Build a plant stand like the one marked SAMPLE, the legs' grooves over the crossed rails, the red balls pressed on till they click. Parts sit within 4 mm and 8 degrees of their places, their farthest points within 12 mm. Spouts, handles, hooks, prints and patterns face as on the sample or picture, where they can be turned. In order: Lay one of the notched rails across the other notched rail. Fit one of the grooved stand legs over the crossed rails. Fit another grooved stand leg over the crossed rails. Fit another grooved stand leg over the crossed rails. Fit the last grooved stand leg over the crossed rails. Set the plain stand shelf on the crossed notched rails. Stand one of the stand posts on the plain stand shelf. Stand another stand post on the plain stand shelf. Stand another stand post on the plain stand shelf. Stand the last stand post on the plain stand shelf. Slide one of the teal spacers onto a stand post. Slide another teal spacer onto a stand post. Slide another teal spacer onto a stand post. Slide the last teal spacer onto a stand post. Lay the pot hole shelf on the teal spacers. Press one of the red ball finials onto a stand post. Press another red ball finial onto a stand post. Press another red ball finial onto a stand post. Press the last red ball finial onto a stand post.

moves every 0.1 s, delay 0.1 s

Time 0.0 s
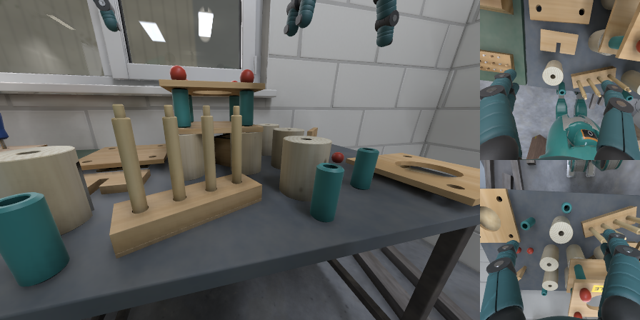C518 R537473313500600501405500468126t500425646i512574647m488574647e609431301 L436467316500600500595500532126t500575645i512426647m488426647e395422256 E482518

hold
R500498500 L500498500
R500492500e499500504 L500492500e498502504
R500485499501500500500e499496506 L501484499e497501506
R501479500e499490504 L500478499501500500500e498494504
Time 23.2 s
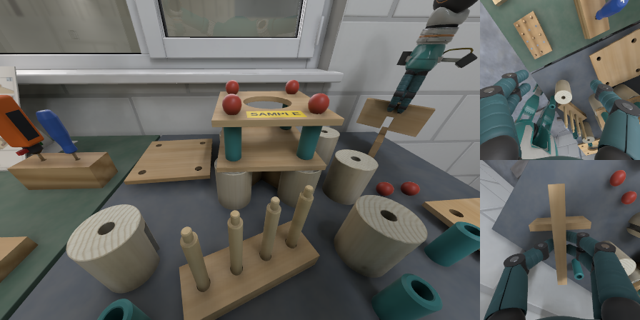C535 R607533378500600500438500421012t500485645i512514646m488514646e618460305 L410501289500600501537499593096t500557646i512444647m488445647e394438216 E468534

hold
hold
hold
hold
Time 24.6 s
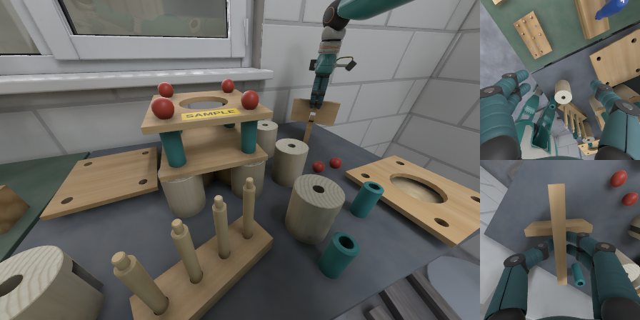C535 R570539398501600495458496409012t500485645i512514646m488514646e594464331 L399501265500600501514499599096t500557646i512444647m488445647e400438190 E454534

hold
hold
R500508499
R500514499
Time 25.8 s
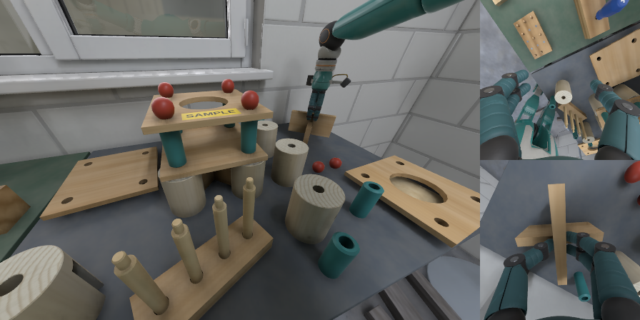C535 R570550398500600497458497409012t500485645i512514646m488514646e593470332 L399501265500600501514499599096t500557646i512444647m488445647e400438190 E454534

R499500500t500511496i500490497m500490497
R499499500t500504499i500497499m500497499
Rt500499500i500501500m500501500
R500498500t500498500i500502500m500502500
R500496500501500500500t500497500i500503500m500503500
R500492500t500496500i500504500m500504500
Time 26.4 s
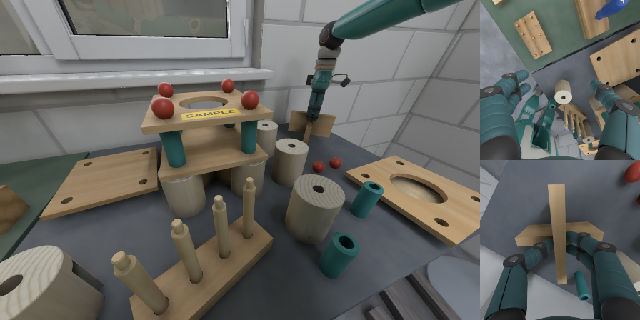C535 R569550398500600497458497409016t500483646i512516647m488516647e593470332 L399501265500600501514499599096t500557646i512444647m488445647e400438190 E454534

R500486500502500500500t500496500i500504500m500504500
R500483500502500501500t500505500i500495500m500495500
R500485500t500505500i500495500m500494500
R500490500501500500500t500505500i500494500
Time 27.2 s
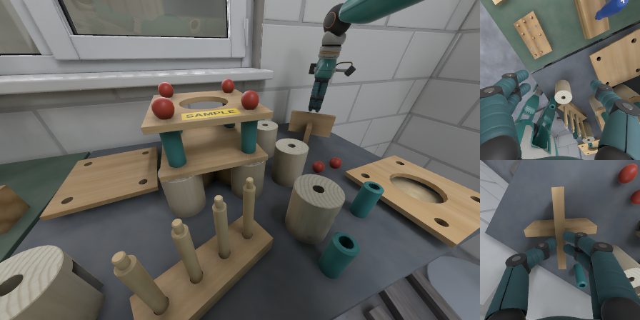C535 R569542398500600500458500409006t500488646i512511647m488511647e596464330 L399501265500600501514499599096t500557646i512444647m488445647e400438190 E454534

R500505500t500505500i500495500m500495500
R500509500t500504499i500496499m500496499e498502501
R500513500t500515492i500487494m500487494e497503502
R500514500t500527483i500478488m500478488
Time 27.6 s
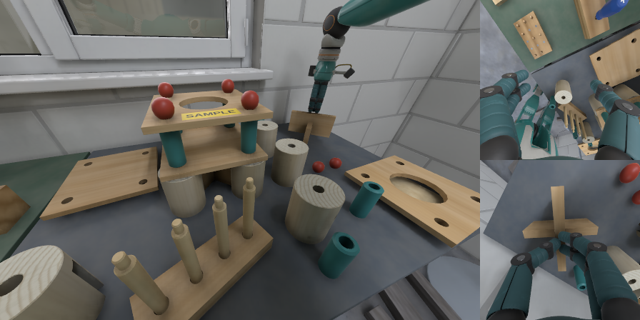C535 R569544398500600500458500409000t500493645i512505647m488505647e596465330 L399501265500600501514499599096t500557646i512444647m488445647e400438190 E454534

R501518500t500533474i500472482m500472482
R501518501t500531477i500474484
R501517500t500526479i500477485m500477485
R501514500t500517487i500486491m500486491
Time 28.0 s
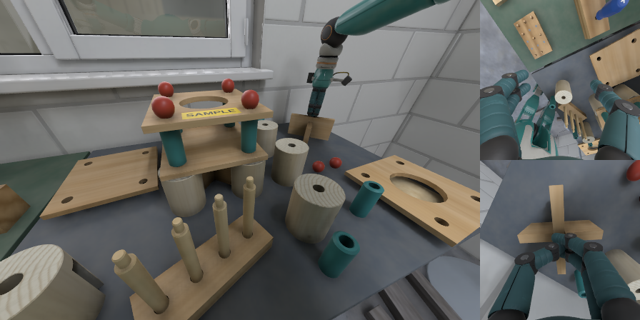C535 R569549398500600500458500409000t500507638i512493640m488493640e595467331 L399501265500600501514499599096t500557646i512444647m488445647e400438191 E454534

R500509499t500512492i500491495m500491495
Rt500495504i500506504m500506504
Rt500486509i500513507m500513507
R500503499t500486508
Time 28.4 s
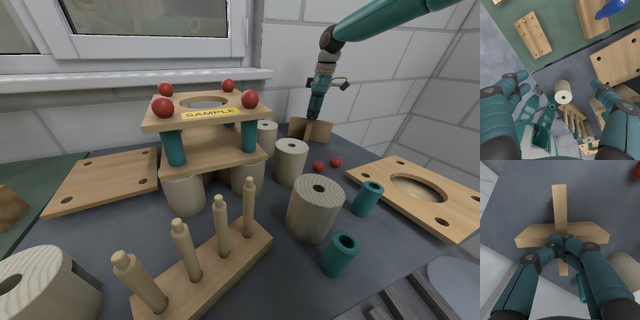C535 R569552398500600501458500409000t500509637i512492640m488492641e594469331 L399501265500600501514499599096t500557646i512444647m488445647e400438190 E454534

hold
hold
R500503498
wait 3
Ri500510505
Rm500510505
Rt500487507i500511505
Rt500486506m500510504
Rm500511504
hold
Ri500511505m500511505
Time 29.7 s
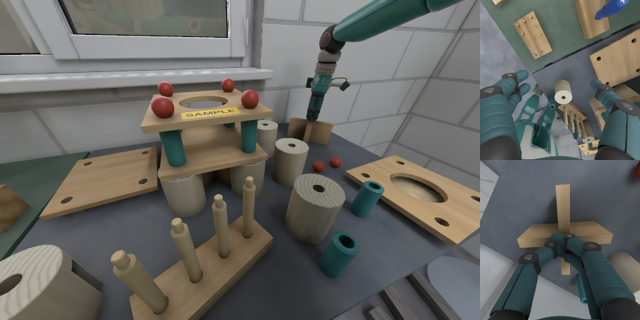C535 R570552398500600501458500409000t500507638i512495643m488495643e594469331 L399501265500600501514499599096t500557646i512444647m488445647e400438190 E454534

Rt500486506
Ri500512505m500512505
Rt500486506
R500504499t500486506
R500505499
R500507499t500486506i500513506m500513506
R500509499t500486506
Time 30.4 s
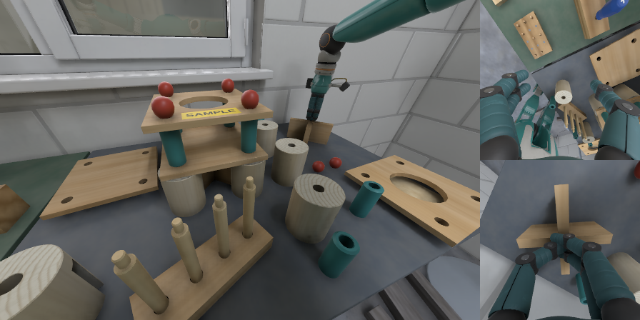C535 R569552398500600501458500409000t500506637i512494642m488494642e594469332 L399501265500600501514499599096t500557646i512444647m488445647e400438191 E454534

Rt500485506
R501509499
R501509500t500486506
R501509500i500514507m500514507
Rt500486506
Rt500486505
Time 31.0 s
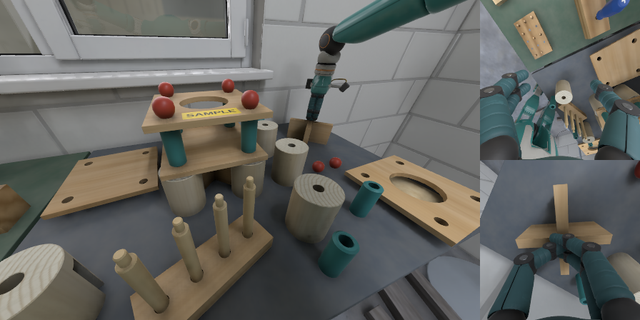C534 R569553398500600501458501409000t500504636i512492641m488493641e594469332 L399501265500600501514499599096t500557646i512444647m488445647e400438191 E454534

Ri500514507m500514507
Rt500487505m500513507
Ri500513507
Rt500488505m500513507
hold
Rt500488504
Rm500514507
Rt500487505i500515508m500515508
Rt500489505i500514507m500514507
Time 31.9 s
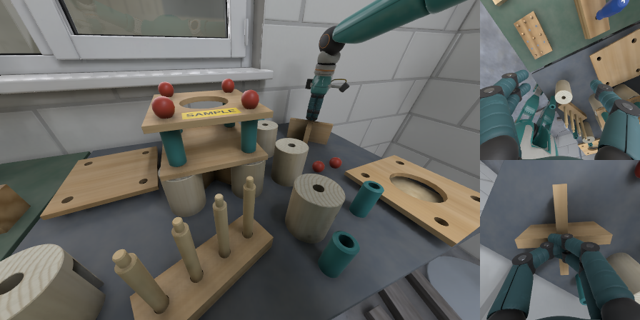C535 R569553398500600501458501409000t500502635i512491641m488491641e594469332 L399501265500600501514499599096t500557646i512444647m488445647e400438191 E454534

Rt500489505
hold
Rt500454511i500515507m500515507
Rt500426507
hold
Rt500446504i500511505m500511505
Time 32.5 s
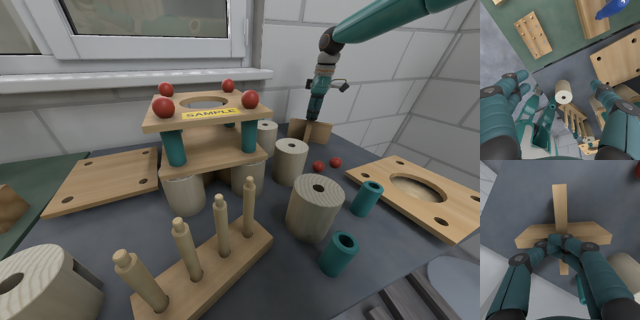C535 R569553398500600501458501409000t500489640i512491641m488491641e594469332 L399501265500600501514499599096t500557646i512444647m488445647e400438191 E454534

R503513500t500490502i500490494m500490494
R502510500t500529499i500479487m500479486
R502506499t500538498i500479486m500479486
Rt500535496i500487491m500487491
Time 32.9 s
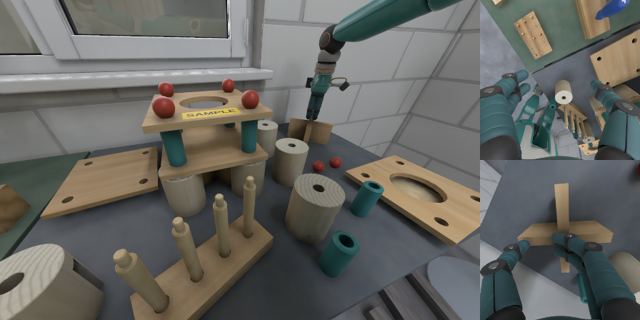C535 R570552399501600503458503409029t500446646i512491640m488492640e595468331 L399501265500600501514499599096t500557646i512444647m488445647e400438191 E454534

R499507495t500529492i500496498m500496498
Rt500524490i500501502m500500502
Ri500501501
Rm500499500
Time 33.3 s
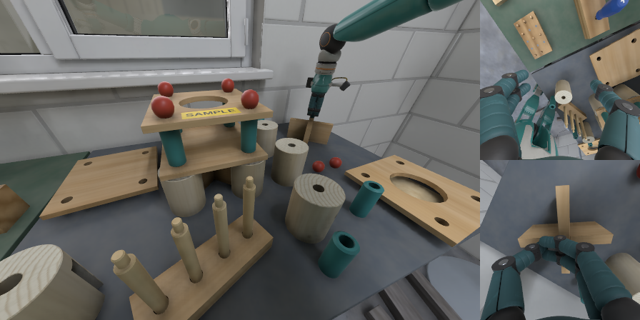C535 R570552399500600502458502409000t500476642i512481633m488481633e595469331 L399501265500600501514499599096t500557646i512444647m488445647e400438191 E454534

Rt500511495i500501501m500501501
R500500500500500500500t500505499i500504504m500504504
Rt500498501i500508506m500508506
Rt500492502i500511508m500511508
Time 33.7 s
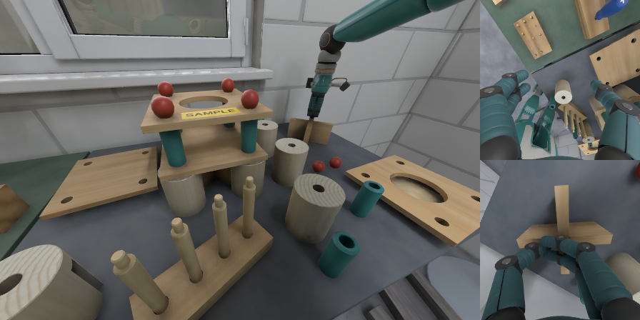C535 R570552398500600501458501409000t500479641i512482633m488481634e595469331 L399500265500600501514499599096t500557646i512444647m488445647e400438190 E454534

Rt500486502i500514509m500515509
Rt500480503i500517511m500518511
Rt500482502i500512506
Rt500504500i500496498m500496498
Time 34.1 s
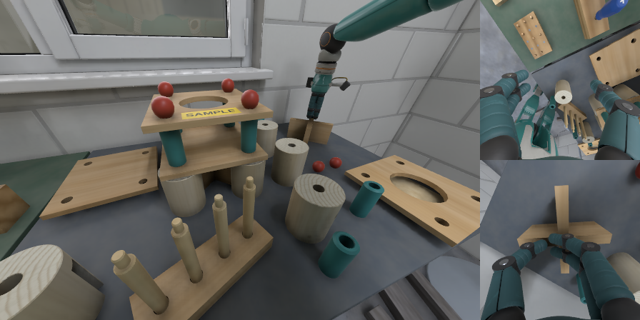C535 R570552398500600502458502409008t500469643i512494642m488494642e595468331 L399500265500600501514499599096t500557646i512444647m488445647e400438190 E454534

Rt500524493i500482488m500482488
Rt500532489i500478485m500478484
Rt500524492i500486490m500486490
Rt500509497i500495497m500495497
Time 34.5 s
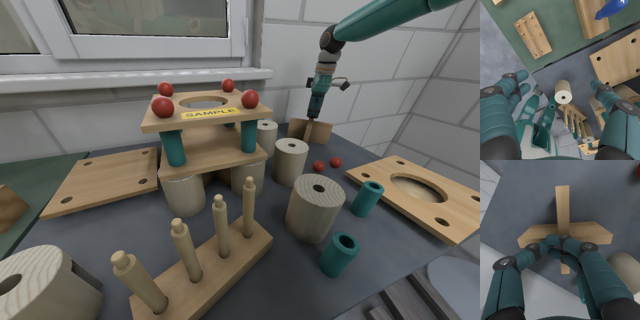C535 R570552398500600502458501409000t500480640i512486637m488486637e595469331 L399501265500600501514499599096t500557646i512444647m488445647e400438190 E454534

Rt500475505i500519510m500519510
Rt500495505
Rt500497504
Rt500501501
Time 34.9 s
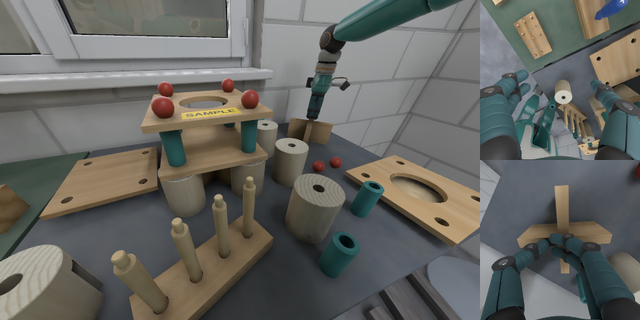C535 R570552398500600502458501409008t500472644i512497644m488497644e595469331 L399500265500600501514499599096t500557646i512444647m488445647e400438190 E454534

Rt500504500
Rt500504501i500502501m500501501
Rt500504501
Rt500504500
Rt500506500
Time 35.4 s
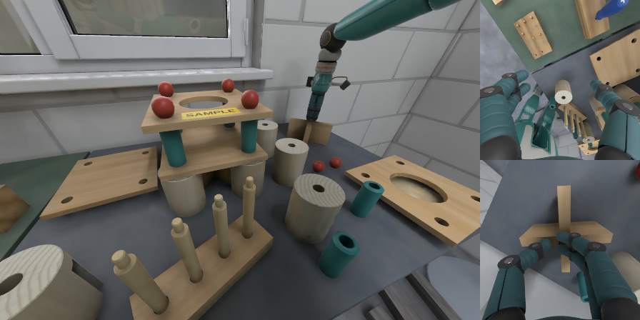C535 R570551399500600502458502409009t500477646i512503646m488504646e595468331 L399501265500600501514499599096t500557646i512444647m488445647e400438191 E454534

hold
Rt500506500
Rt500506499
R500503499t500506499
R500498499t500506500
